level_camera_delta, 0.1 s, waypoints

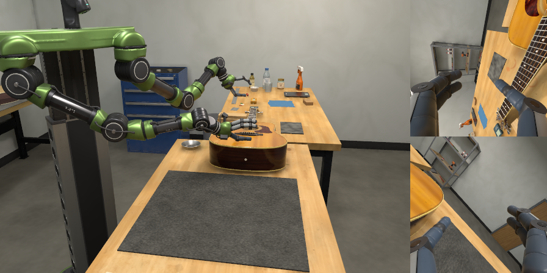R 190 499 1419, 100 8 2, 8 -78 -61, 101, tips 0 -60 145, 12 59 147, -12 59 147. L 240 450 2050, 92 39 3, -39 92 -1, 59, tips 0 39 146, 12 -38 147, -12 -37 147. Camera 741, -1 34 94, 100 2 0

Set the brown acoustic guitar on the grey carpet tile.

R500537500499500500501t500500500i500501499m500501499 L500537500500500500499t500500500i500500500m500500500
